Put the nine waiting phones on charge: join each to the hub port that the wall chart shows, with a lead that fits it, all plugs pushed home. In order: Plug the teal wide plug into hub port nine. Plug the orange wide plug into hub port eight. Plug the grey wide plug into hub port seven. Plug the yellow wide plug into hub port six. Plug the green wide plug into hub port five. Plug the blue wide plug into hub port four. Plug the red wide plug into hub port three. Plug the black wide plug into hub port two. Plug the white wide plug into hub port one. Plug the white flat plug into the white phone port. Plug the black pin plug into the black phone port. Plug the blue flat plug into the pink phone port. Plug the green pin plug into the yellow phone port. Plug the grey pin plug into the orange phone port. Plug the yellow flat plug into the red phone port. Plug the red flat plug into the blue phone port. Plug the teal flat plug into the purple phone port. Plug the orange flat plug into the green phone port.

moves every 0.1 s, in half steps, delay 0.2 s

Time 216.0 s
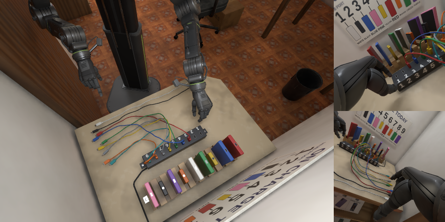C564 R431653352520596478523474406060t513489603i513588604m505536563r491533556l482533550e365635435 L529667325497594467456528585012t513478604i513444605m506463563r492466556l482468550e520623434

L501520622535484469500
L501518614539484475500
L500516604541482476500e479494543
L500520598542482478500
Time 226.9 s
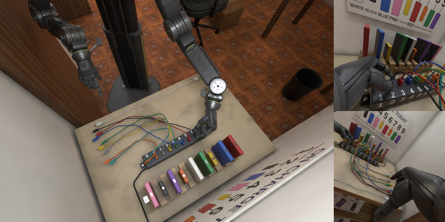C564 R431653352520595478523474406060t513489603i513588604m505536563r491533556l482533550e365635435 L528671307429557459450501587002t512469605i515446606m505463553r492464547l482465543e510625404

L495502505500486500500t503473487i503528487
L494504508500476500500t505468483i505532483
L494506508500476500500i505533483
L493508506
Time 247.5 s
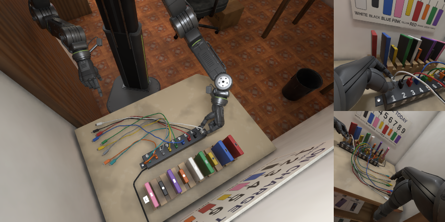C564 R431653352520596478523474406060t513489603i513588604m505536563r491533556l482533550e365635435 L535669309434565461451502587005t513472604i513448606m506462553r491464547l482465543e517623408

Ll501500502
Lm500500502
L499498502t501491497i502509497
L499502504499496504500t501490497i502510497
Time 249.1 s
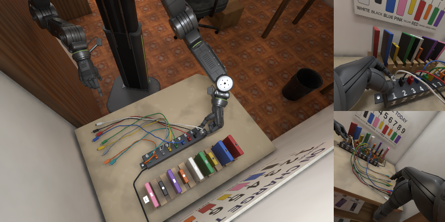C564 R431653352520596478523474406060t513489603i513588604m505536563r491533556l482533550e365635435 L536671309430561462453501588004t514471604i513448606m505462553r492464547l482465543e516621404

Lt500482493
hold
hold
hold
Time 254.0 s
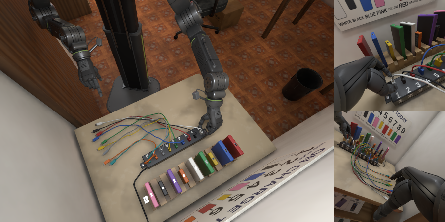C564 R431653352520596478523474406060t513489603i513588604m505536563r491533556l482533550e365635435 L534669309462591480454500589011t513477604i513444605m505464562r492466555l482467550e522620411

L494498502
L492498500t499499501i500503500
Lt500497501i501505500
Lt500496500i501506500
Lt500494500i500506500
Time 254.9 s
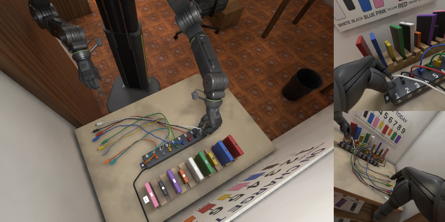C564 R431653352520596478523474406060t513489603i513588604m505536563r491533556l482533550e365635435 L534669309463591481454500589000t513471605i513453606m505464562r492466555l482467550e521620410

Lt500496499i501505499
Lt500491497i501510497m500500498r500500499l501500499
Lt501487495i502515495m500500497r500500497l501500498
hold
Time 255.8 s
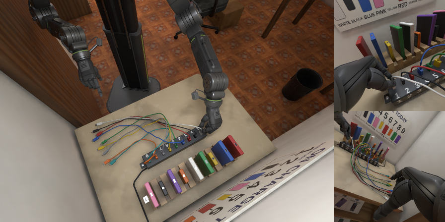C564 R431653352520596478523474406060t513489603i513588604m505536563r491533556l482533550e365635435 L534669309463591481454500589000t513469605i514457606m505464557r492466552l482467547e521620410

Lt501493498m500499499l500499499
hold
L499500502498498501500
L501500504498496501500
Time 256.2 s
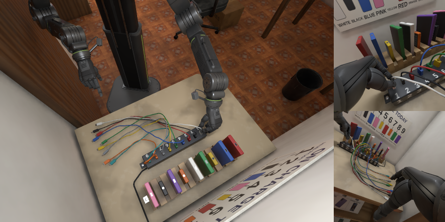C564 R431653352520596478523474406060t513489603i513588604m505536563r491533556l482533550e365635435 L534669309463591481454500589000t512470605i514457605m505463555r492466550l482466545e521620410

L501502504500494500500t501491497
L501506502t501489497i502509497
L498508501t501488496i502510496m500500499r499499499l500500499
L499512502t501486496i502512496m500500498
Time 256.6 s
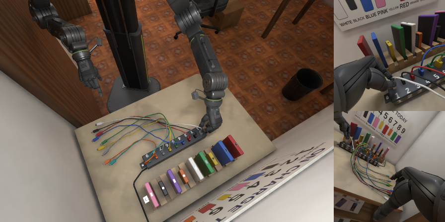C564 R431653352520595478523474406060t513489603i513588604m505536563r491533556l482533550e365635435 L534669309463590479452500588000t512470605i514457605m505463556r492465549l482466545e521620411

L499516504t501485495i502513495r500499498l500499498
L499518504t501484495i502515494
L499518504t500483494i501515493m500499499
L497518503t501483494
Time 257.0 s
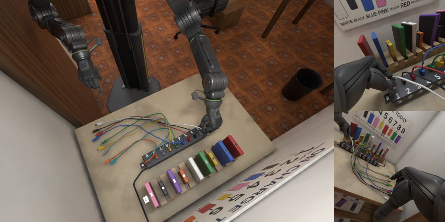C564 R431652352520595478523474406060t513489603i513588604m505536563r491533556l482533550e365635435 L534669309463590479451501587000t514469605i516458605m505463554r492464548l482465544e521621410

hold
hold
L497512505
hold
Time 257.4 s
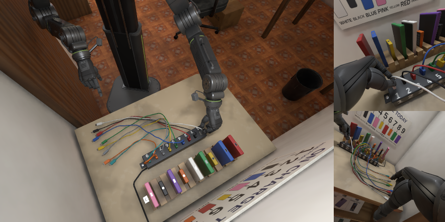C564 R431653352520595478523474406060t513489603i513588604m505536563r491533556l482533550e365635435 L534670309463590479451501587000t513468605i515458605m505462553r492464547l482465543e521621410

hold
L497504503
L498500501
L498498501t500491496i500509496m500501502r500500501l500500501
Lt500502499i499495500m500502506r500501505l501503503
Lt500509500i498485501m500500506l501502506
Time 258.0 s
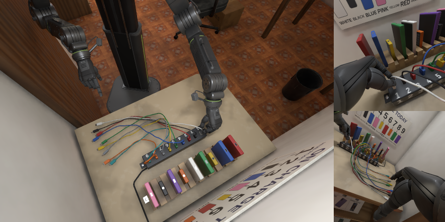C564 R431653352520595478523474406060t513489603i513588604m505536563r491533556l482533550e365635435 L534670309463591479451500587000t513468605i515458605m505462553r492464547l482465543e521621410

Lt501510500i499484500m500501506r500501506l500501503
Lt500509500i498484500m500500504l500500502
Lt500504500i499495500r500501503l500500501
hold
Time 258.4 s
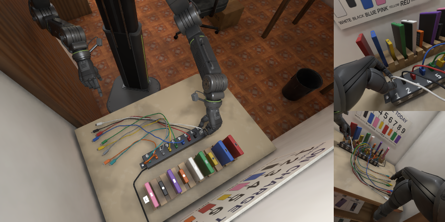C564 R431653352520596478523474406060t513489603i513588604m505536563r491533556l482533550e365635435 L534670308463591480451500587008t513475605i513447606m505463559r492465553l482467548e521621410

L497496503m500500501l500500502
L501490504
L506482507i500501500
L515472510
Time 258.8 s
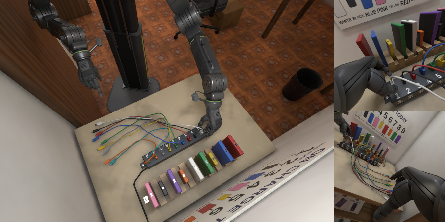C564 R431653352520596478523474406060t513489603i513588604m505536563r491533556l482533550e365635435 L534670308463591480451500587015t513479605i513441606m506463562r492466556l482467549e521621410

L516460514498502501500t500502500i500498500
L502440514500510506500t500508500i500492500
L477424515500520515500t500509500i500491500
L444424528502528520500
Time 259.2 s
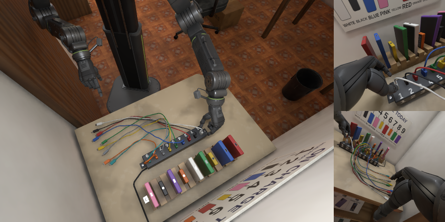C564 R431653352520596478523474406060t513489603i513588604m505536563r491533556l482533550e365635435 L536666309463591479451500587015t513480605i513442606m506464562r492466556l482467550e523620411

L417432546501534525500
L401442561501534527500
L395448569501536527500t500501500
L391450572501536527500
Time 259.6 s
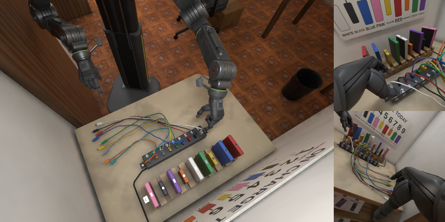C564 R431653352520596478523474406060t513489603i513588604m505536563r491533556l482533550e365635435 L529655314452587485463496593028t513488605i513433606m506463563r492466556l482467550e527617416

L391452570501536527500
L392452568501536527500
L396456566501536527500
L407460559501534527500e510492522
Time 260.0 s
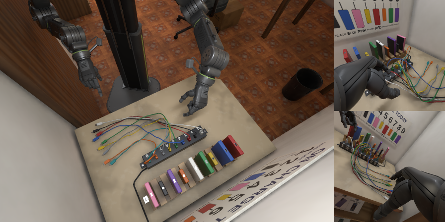C564 R431653352520596478523474406060t513489603i513588604m505536563r491533556l482533550e365635435 L511646325439579496483492598029t513489605i513433606m506463563r492466556l482467550e527618424

L423466551501532525500e516486514
L451478532501524518500
L474488518
hold
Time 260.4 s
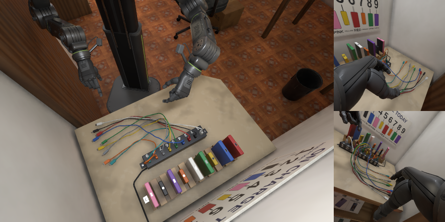C564 R431653352520596478523474406060t513489603i513588604m505536563r491533556l482533550e365635435 L495639336429570509504490599029t513489605i513433606m506463563r492466556l482467550e528618429

hold
hold
hold
B501501503
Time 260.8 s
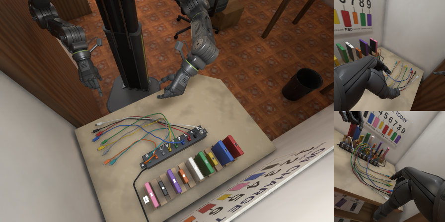C564 R431653352520596478523474406060t513489603i513588604m505536563r491533556l482533550e365635435 L492637338426566514510490599029t513489605i513433606m506463563r492466556l482467550e529617428

B503504511
B505509522
B508514534
L504502501 B511518546
B514522556
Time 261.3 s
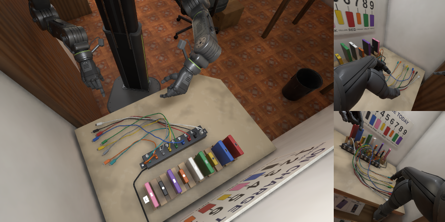C564 R435652351521595479526474407060t513489603i513588604m505536563r491533556l482533550e367635432 L497637339426566512507490599029t513489605i513433606m506463563r492466556l482467550e531617430

B516526565
B517529571
B517531577
B518532580
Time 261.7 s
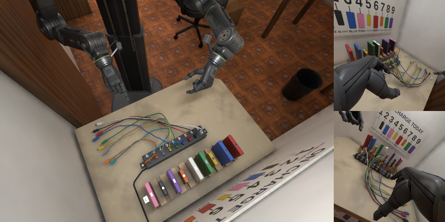C564 R460653346524595482540474412060t513489603i513588604m505536563r491533556l482533550e379635416 L522637344425566500492490599029t513489605i513433606m506463563r492466556l482467550e542617440

B519532582
B519532581
B518531578
B517530573
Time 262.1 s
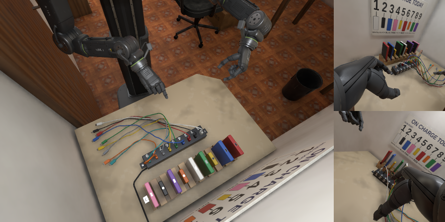C564 R496653347527596488559474423060t513489603i513588604m505536563r491533556l482533550e401635397 L558637359427566483469490595029t513489605i513433606m506463563r492466556l482467550e554617456

B515527567
B514524559
B512519549
B509515539
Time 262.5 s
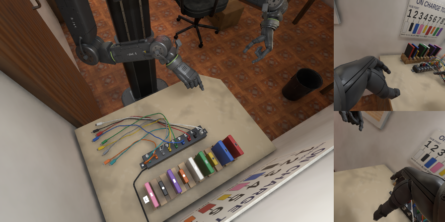C564 R529653355529596494574474438060t513489603i513588604m505536563r491533556l482533550e426635383 L587638379432566468450490586029t513489605i513433606m506463563r492466556l482467550e563617475

B506510527
B504506515
hold
hold
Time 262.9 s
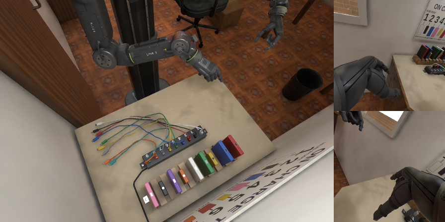C564 R546653363529596498581474447060t513489603i513588604m505536563r491533556l482533550e440635378 L601637394436566460440490579029t513489605i513433606m506463563r492466556l482467550e565617485

hold
hold
hold
R478496494496508499500t500503501i500497501
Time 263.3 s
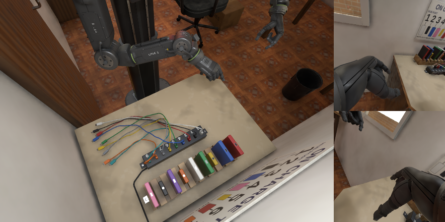C564 R547653363530595498581474448060t513489603i513588604m505536563r491533556l482533550e442635378 L601637395437566460439490579029t513489605i513433606m506463563r492466556l482467550e566617486

R452494484491518498500t500508501i500492501
R419490471489528497500t500511501i500488501
R396490463486532496500t500512500i500490500
R380488457484534496500t500511500
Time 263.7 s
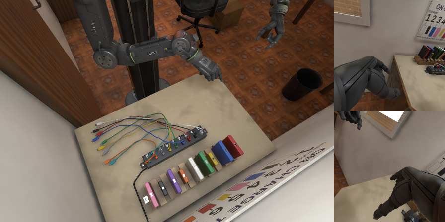C564 R545652362530595495579472445055t513493604i513584606m505536563r491533556l482533550e439635379 L602637395437566460439490579029t513489605i513433606m506463563r492466556l482467550e566617486

R375486454482534497500t500512500i500494499e399486532
R373486453483534499500t500514500i500490500e398478530
R372486451483534499500t500511500i500489500e398472530
R374488450485534498500t500509500i500488500e403466533
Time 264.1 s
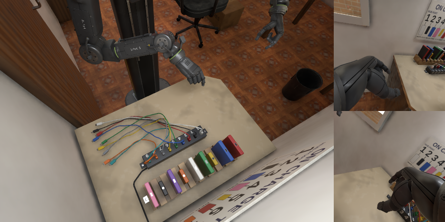C564 R526650355530594482567466434034t513507605i513572606m505536563r491533556l482533550e424634386 L601637395437566460439490579029t513489605i513433606m506463563r492466556l482467550e566617486

R379488453484534496500t500508500i500494500e412464535
R393488459484534496500t500502500i500494500e430468538
R412490468485532498500t500503500i500495500e449474539
R443494481487522499500t500504499i500494499r500500499
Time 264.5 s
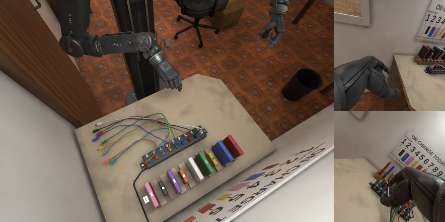C564 R505648347526591468553459425015t513520605i513559606m505536562r491533556l482533550e407629391 L601637395437566460439490579029t513489605i513433606m506463563r492466556l482467550e566617486

Rt501514496i502485495m500500498r500500498l500500499
Rt500502499i500497499m500501500r500501500l501500500
Rt499498501i499504501m500500501r500500501l500500501
R498500499500502500500t499494502m500500501r500500501l500500501
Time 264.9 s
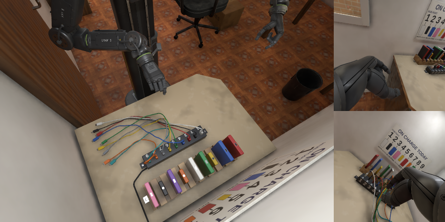C564 R494647342522588459542453422005t513526604i513551604m505536562r491533555l482533550e400625396 L601637395437566460439490579029t513489605i513433606m506463563r492466556l482467550e566617486

hold
hold
hold
hold
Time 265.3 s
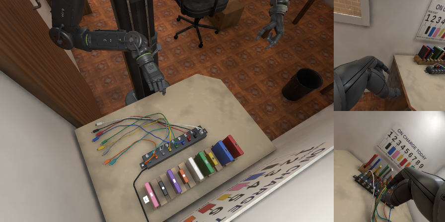C564 R494647342522588458541453422008t512524604i513554605m505537563r491534556l482533550e401626396 L601637395437566460439490579029t513489605i513433606m506463563r492466556l482467550e566617486

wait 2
R481508497501504512500
R462516492503510526500
R438528486506514536500
R429534483506516538500e493496510
R442528487504512528500
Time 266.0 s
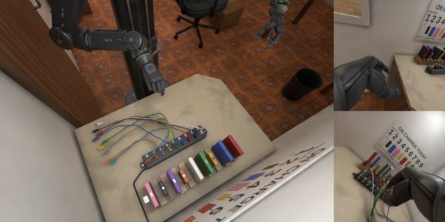C564 R491648341516589458542456421009t512524604i513554605m505537563r491534556l482533550e401626396 L601637395437566460439490579029t513489605i513433606m506463563r492466556l482467550e566617486

R467514493
hold
hold
R498500501
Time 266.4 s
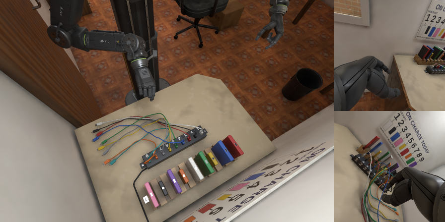C564 R481653339498592460543465417009t512524604i513554605m505537563r491534556l482533550e399625397 L601637395437566460439490579029t513489605i513433606m506463563r492466556l482467550e566617486

hold
Re505502511
Re509504526
hold
hold
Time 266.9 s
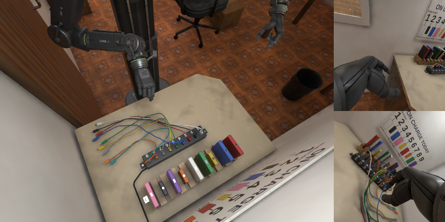C564 R481653339497592460543465416009t512524604i513554605m505537563r491534556l482533550e399625398 L601637395437566460439490579029t513489605i513433606m506463563r492466556l482467550e566617486

hold
hold
R479508493498506509500 L480500487498510501500t500496500i500504500
R457518487499512519500e508500527 L458502474497518503500t500491500i500509500
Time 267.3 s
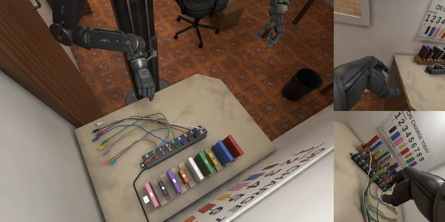C564 R481653339497592460543465416009t512524604i513554605m505537563r491534556l482533550e400625401 L601637395437566460439490579029t513489605i513433606m506463563r492466556l482467550e566617486

R430532472497516526500e501496535 L430504459495526505500t500497500i500503500
R410542461497518528500 L411506448493530506500t501492499i501508499m500500498r500500498l500500499e512500484
R393550451497518528500 L398506439493532506500t500497500i500505500m499500500r499500500l501500500e513502480
R384552449500518529500 L388508434493532504500t500496500
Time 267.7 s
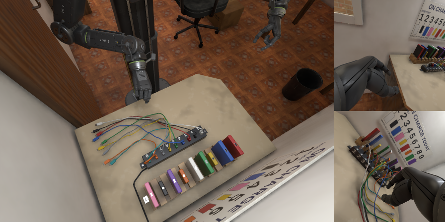C564 R475655337487591460541468414009t512524604i513554605m505537563r491534556l482533550e401625404 L596638391433565464446490584020t513483605i513439606m506463562r492466556l482467550e566618484

R379554455503518532500 L385508430493530504500t500499500i500501500m500500501r500500501
R378552464508518535500 L383508429493530506500t500493498i501507498m500500499r500500499l500500499
R376552472513518538500e479486498 L383508431493528506500t500499500i499500500m501500500r500499500l499500500
R378552480515518539500e490492507 L383508431493528506500i499499500l500500501
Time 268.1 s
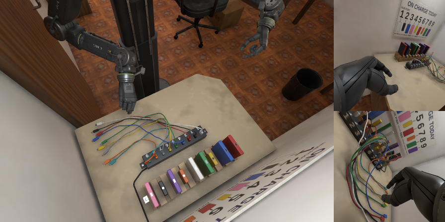C564 R456664329468587462537475411009t512524604i513554605m505537563r491534556l482533550e396622404 L578639381425561475463492592014t513479605i513443606m505464562r491467555l482467550e567620479

R389552488517516537500e498498507 L383508431493530506500m500500501r500500501l500500501
R404550491515516533500e509504510 L383508431493530506500
R428550495511512526500e520512513 L383508431493530504500
R451546497509508518500e524514512 L383508431493528504500
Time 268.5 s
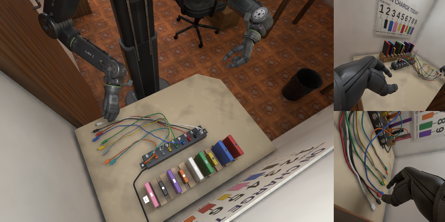C564 R435673326447580473532490406009t512524604i513554605m505537563r491534556l482533550e393620404 L558641370420558486479494598012t513478604i512444605m506464562r491466555l482467550e565625469

R475532499e516512506 L383508431493528504500
R490516501 L383508431493528506500
L386508432493530506500
L388506434493530506500
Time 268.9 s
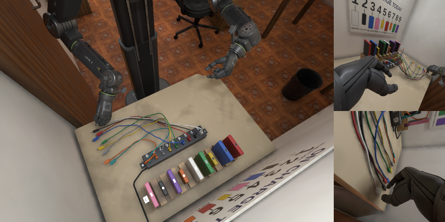C564 R425680325436575481527499404009t512524604i513554605m505537563r491534556l482533550e396621405 L538642358417555498496498600012t513478605i512444605m505464562r492466556l482467550e560629455

L396504440493528504500e480496412
L408504447493526504500e496486420
L426504458493524504500e512478430
L445504468495522504500e512478439
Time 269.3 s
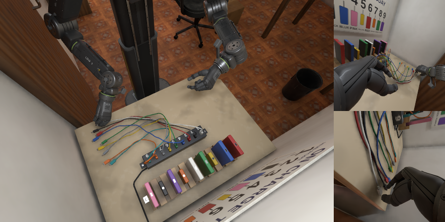C564 R425681325436574482527500404009t512524604i513554605m505537563r491534556l482533550e396622406 L519644348415552511514501599012t513478605i512444605m505464562r492466556l482467550e555631439

L468502482e509484458
L485500492498508501500
hold
hold
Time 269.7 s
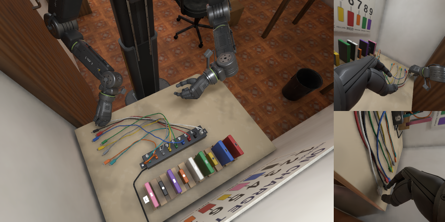C564 R425681325436574482527500404009t512524604i513554605m505537563r491534556l482533550e396622406 L508644341417551521527505596012t513478605i512444605m505464562r492466556l482467550e556627428

hold
hold
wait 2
R503498503 L503500503
hold
